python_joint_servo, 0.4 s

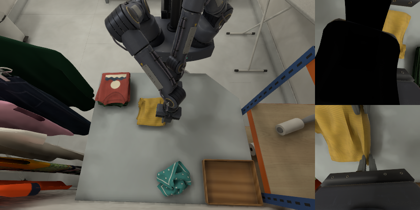R joints -11 64 15 78 -53 57 -122, 554 -49 42, 10 -15 -98, 8 99 -14, 8. L joints -51 57 -24 112 -14 4 47, 438 -40 44, 35 -15 -93, -7 -99 13, 6. Torso joints 535. Base. Camera 829 -65 817, -42 -3 -91, -3 100 -2
right.servo_j([-0.184, 1.109, 0.257, 1.361, -0.925, 0.996, -2.129])
right.gripper.move(0.008)
left.servo_j([-0.896, 1.002, -0.420, 1.950, -0.246, 0.067, 0.822])
left.gripper.move(0.006)
torso.move(0.535)
base.move(0.000, 0.000, 0.000)

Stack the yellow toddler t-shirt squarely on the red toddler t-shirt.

right.servo_j([-0.146, 1.003, 0.277, 1.409, -0.898, 1.037, -2.189])
right.gripper.move(0.004)
left.servo_j([-0.965, 0.936, -0.413, 1.902, -0.221, 0.204, 0.839])
left.gripper.move(0.005)
